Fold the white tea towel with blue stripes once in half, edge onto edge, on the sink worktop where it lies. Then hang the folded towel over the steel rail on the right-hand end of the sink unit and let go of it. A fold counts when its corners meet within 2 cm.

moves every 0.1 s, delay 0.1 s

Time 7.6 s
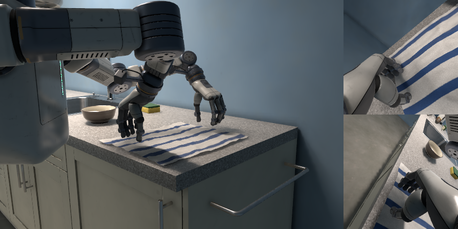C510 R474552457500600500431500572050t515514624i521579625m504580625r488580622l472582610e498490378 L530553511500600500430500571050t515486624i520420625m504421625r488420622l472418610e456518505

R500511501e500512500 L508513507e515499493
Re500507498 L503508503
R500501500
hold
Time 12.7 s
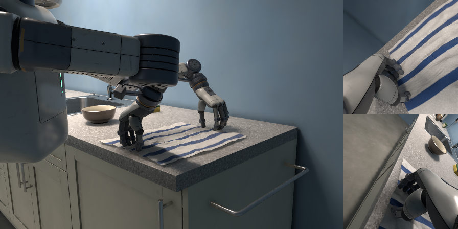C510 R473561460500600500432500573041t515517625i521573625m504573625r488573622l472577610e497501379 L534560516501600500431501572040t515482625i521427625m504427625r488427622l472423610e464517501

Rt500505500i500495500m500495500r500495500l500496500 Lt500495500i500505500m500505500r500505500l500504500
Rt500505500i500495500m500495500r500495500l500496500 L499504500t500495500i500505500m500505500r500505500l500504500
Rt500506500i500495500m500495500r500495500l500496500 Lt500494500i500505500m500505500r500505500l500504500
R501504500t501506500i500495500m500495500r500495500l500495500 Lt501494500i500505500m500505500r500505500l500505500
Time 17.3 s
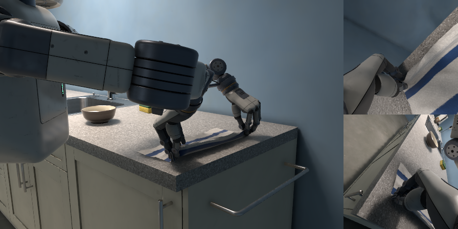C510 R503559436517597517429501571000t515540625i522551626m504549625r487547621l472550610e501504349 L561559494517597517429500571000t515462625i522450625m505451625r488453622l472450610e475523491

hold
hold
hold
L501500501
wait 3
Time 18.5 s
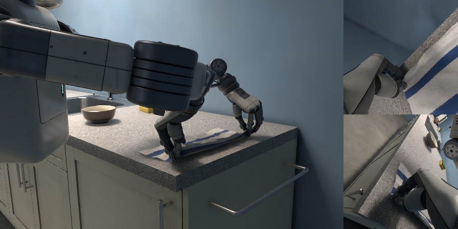C510 R504558435517597517429500571000t514541623i522555626m504556625r487557623l470560611e501504348 L562559493517597518429500571000t515459623i521446626m504443625r487443623l470440611e475523491

R503496497t500484500i500514499m500513500l502509498 L503497496t500516501i499486499m500491499r501492498l502491498
R503493498t500495500i499505500 L502493497t500505500i499495499m500498499r500493499
R502489498i500501500m500504500 L502489498499499500500i500499500
R502480498 L500483500498492500500r500497500
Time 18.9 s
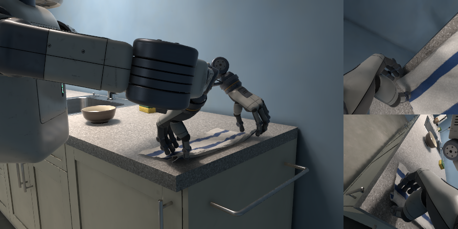C510 R505557434517597517429500571045t515516624i521577625m504576625r488576622l473578609e501504347 L563557492517597518429500571045t515484624i521423625m504423625r487426622l473422609e477522490

R502470496 L498480501497484500500
R505465488500503500500 L495484502496477500500
R509465477500505500500 L493490502496473500500
R515471466500507500500 L492496502495470500500
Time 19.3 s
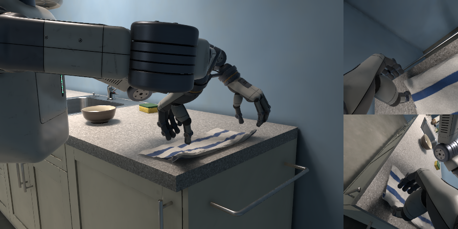C510 R506545431518597517430500572045t515517624i521576625m504577625r488577622l473579609e501497344 L562550492514598517416503555044t515483624i521424625m504424625r487423622l473421609e474522492

R517478460500508500500 L492499503494469500500
R517482458500509500500 L491501503494469500500
R517482459500509500500 L490502503494469500500
R518482458500509500500 L490503503494469500500
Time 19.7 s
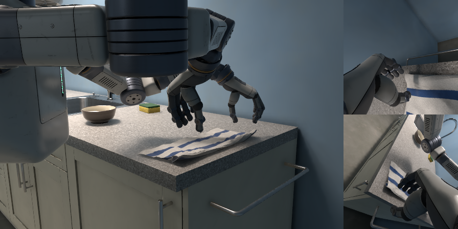C510 R512536418520597516438500578045t515517624i521576625m504577625r488577622l473579609e498492329 L559549493508599515402505519044t515483624i521424625m504424625r487423622l473421609e469526494

R518482458500508500500 L490503503495469501500
R518482458500508500500 L491503503495469501500
R518482459500508500500 L493504502495469500500
R515484464500508500500 L493508502495471500500
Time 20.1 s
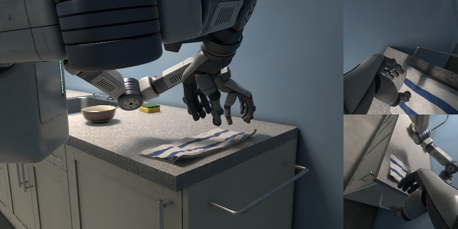C510 R521527397522597514450499586045t515517624i521576625m504577625r488577622l473579609e491490316 L554550494502600508406505467044t515483624i521424625m504424625r487423622l473421609e468529492

R512488471499506499500 L493511502495474500500
R507493483499504500500 L495513502496479500500
L498512501498486500500
R501500500500500500500 L499508500499493500500
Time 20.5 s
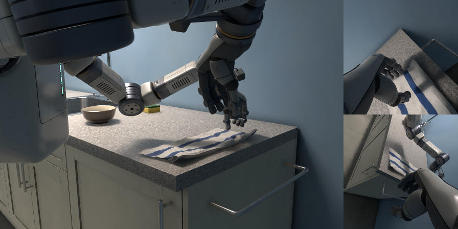C510 R526521385524596511457500590045t515517624i521576625m504577625r488577622l473579609e486488310 L551554495501600502423502436044t515483624i521424625m504424625r487423622l473421609e470533487

hold
L500500500
hold
hold
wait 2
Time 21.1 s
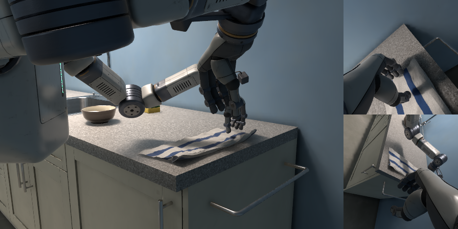C510 R526521385524596511458500591045t515517624i521576625m504577625r488577622l473579609e486488310 L551556495501600501429501429044t515483624i521424625m504424625r487423622l473421609e470534486

hold
L500500499
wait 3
L498502502
L494506505499500501500
L492509507
L493510506
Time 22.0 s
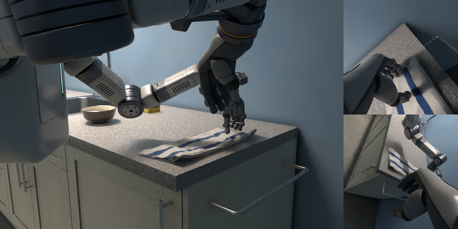C510 R526521385524596511458500591045t515517624i521576625m504577625r488577622l473579609e486488310 L550557496500600500429500429044t515483624i521424625m504424625r487423622l473421609e469534486

L495510504
L498509501
L499508500
hold
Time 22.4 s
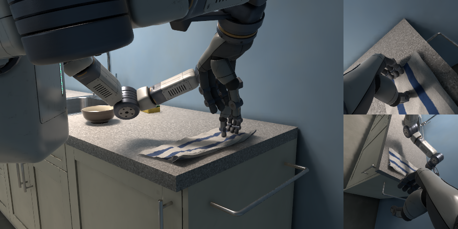C510 R526521384524596511458500591045t515517624i521576625m504577625r488577622l473579609e486488310 L548560497501600500429501429044t515483624i521424625m504424625r487423622l473421609e466535487

L499507500t500499500i500499500m500499501
L499506500
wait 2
Lt500495500i500504500m500504500r500505500l500506500
L499505500
L499505500500500501500t500495500m500504500r500505500l500506500
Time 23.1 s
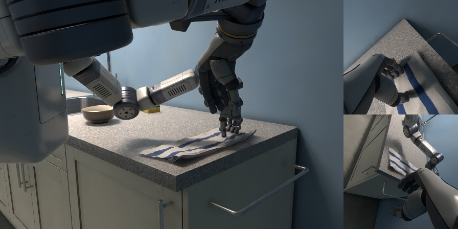C510 R526521384524596511458500591045t515517624i521576625m504577625r488577622l473579609e486488310 L548560497501600500429501429043t515483624i521425625m504425625r487424622l473422609e466535487

L499505499t500495500i500504500m500504500r500505500l500505500
Li500504500m500504500r500505500l500505500
Lt500495500m500504500r500505500l500505500
Lt500495500i500504501m500504501r500505500l500505500
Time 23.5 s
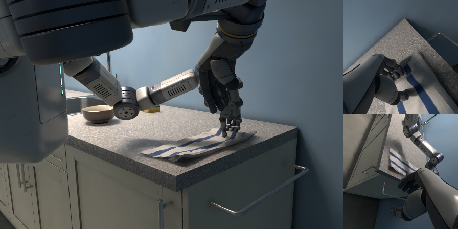C510 R526521384524596511458500591045t515517624i521576625m504577625r488577622l473579609e486488310 L548560497501600501429501429035t515479625i521429625m504429625r487430622l473429609e466535488

Lt500495500m500504501r500505500l500505500
Lt500494500i500505500m500504500r500505500l500505500
Lt500494500i500507500m500506500r500505500l500505500
L499505499t500494500i500507500m500506500r500505500l500504500
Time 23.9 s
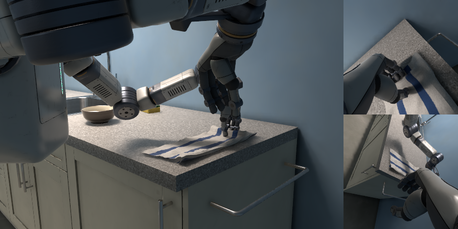C510 R526521385524596511458500591045t515517624i521576625m504577625r488577622l473579609e486488310 L548560497501600501429501429025t515474625i521433626m504435626r487437622l473436609e466535488

Lt500494500i500506500m500505500r500505500l500505500
Lt500494500i500507500m500505500r500505500l500505500
Lt500494500i500507500m500505500r500505500l500505500
Lt500494500i500506500m500505500r500505500l500505500
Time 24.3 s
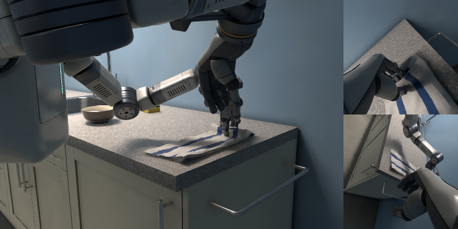C510 R526521385524596511458500591045t515517624i521576625m504577625r488577622l473579609e486488310 L548560497501600501429501429013t515469625i521440626m504440625r487442622l472441609e466535488

Lt500493500i500507500m500505500r500505500l500505500
Lt500493499i500507499m500505500r500505500l500505500
Lt500492500i500507499m500505500r500505500l500505500
Lt500493499i500503499m500506500r500504500
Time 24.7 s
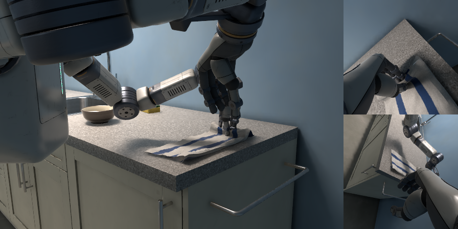C510 R526521385524596511458500591045t515517624i521576625m504577625r488577622l473579609e486488310 L548560497501600501429501429001t515463626i521447626m504447626r487449622l472448609e466535488

Lt500494498i500504499m500502499
Lt502479492i499512495m501506497
Lt504466484i498520491m501509495
Lt506457477i497524488m501512494
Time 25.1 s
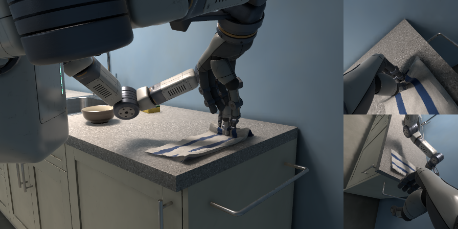C510 R526521385524596511458500591045t515517624i521576625m504577625r488577622l473579609e486488310 L548560497501600501429501429000t514463626i521448626m504449626r487453622l472451609e466535488

hold
hold
L498494498
L496481496
L496466495
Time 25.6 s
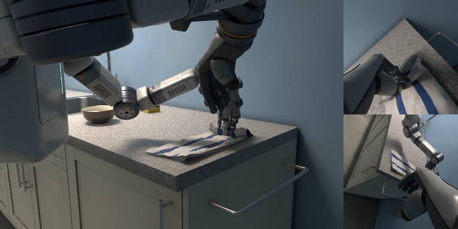C510 R526521385524596511458500591045t515517624i521576625m504577625r488577622l473579609e486488310 L548560497500600500429500429000t514461625i521448626m504449626r487453622l472451609e466535488

L495458494501501499500
L494453493504503496500
L493451491506505492500
L492450490507506490500
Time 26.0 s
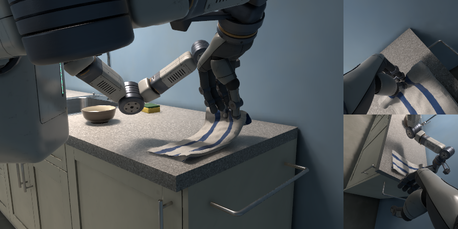C510 R526521385524597511458500591045t515517624i521576625m504577625r488577622l473579609e486488310 L545543494503600503428504431000t514461625i521448626m504449626r487453622l472451609e469531489

L492449490507507490500
L493447490507507490500
L493448490507506490500
L492448490508506491500
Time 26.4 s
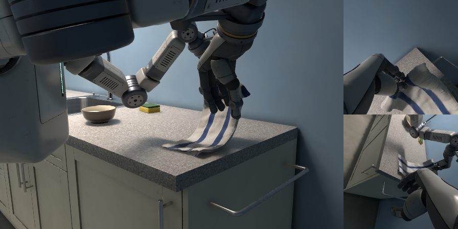C510 R526521385524597511458500591045t515517624i521576625m504577625r488577622l473579609e486488310 L543520490519597513424523440000t514461625i521448626m504449626r487453622l472451609e471526492

L492448489508506491500e512478505
L494449488507506490500
L496452487507508490500
L502462483506514493500
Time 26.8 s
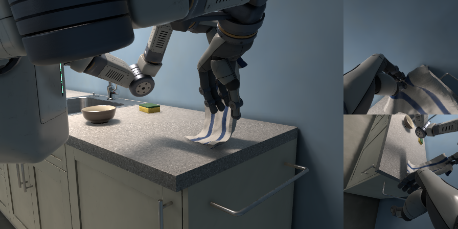C510 R526521385524597511458500591045t515517624i521576625m504577625r488577622l473579609e486488310 L540497486534591522423540450000t514461625i521448626m504449626r487453622l472451609e477517493

L508475481504519496500
L514486480502523499500
L517493479501525501500
L519497477501526501500
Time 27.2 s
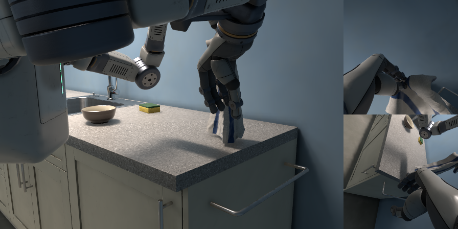C510 R526521385524596511458500591045t515517624i521576625m504577625r488577622l473579609e486488310 L543485478545588517416548474000t514460625i521448626m504449626r487453622l472451609e480512492

L519499476501526501500
L520500477501526501500
L521500477501526501500
L521500476501526501500m501512493
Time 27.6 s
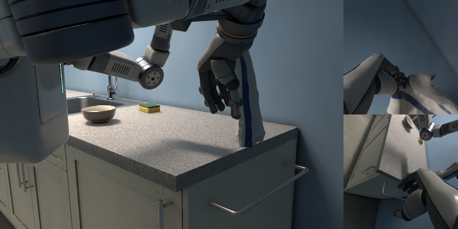C510 R526521385524596511458500591045t515517624i521576625m504577625r488577622l473579609e486488310 L552484467546589500412546509000t514460625i522448626m504449626r487453622l472451609e483512489

L520499476501526501500
L520499476501525501500
L520500477502525501500
L521500477502526502500
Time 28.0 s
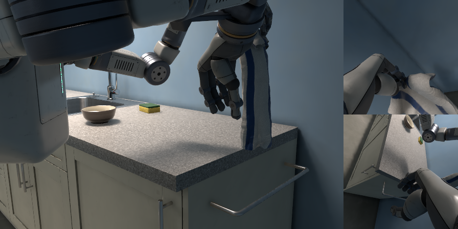C510 R526521385524596511458500591045t515517624i521576625m504577625r488577622l473579609e486488310 L560484458542590486419544538000t513460625i522448626m503448626r487453622l472451609e489508484

L520500478502525502500
L516504481501522501500t507461478
L514508484501519500500
L513518486501511500500
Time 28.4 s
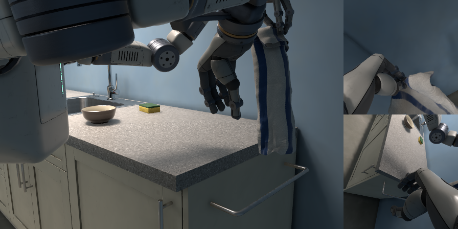C510 R526521385524596511458500591045t515517624i521576625m504577625r488577622l473579609e486488310 L569484447531591473440541569000t513459625i522448626m502448626r487453622l472451609e496498475

L511527487500504500500
L508529490
L505522494
L502512497
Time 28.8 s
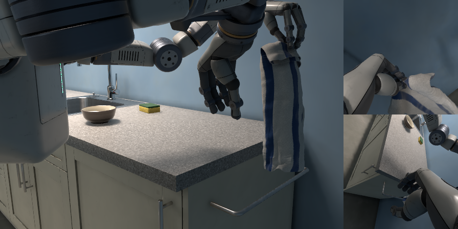C510 R526521385524596511458500591045t515517624i521576625m504577625r488577622l473579609e486488310 L573493441528591470448540575000t513459625i522448626m502448626r487453622l472451609e497500471

L500504499
hold
hold
hold
